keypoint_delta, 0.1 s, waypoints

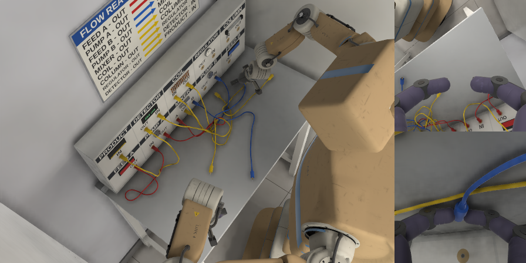R 65 1388 1044, -26 84 47, -88 -1 -47, 8, tips 0 -13 131, 0 11 130. L -76 1158 363, -5 99 13, -94 0 -33, 22, tips 0 20 130, 0 -19 131. Base. Camera 1390, -7 86 50, 100 9 0

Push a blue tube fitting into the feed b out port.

R499501499507501502499501499t500497500i500503500 L500500500496500498504500501t500501500i500500500 B500500500
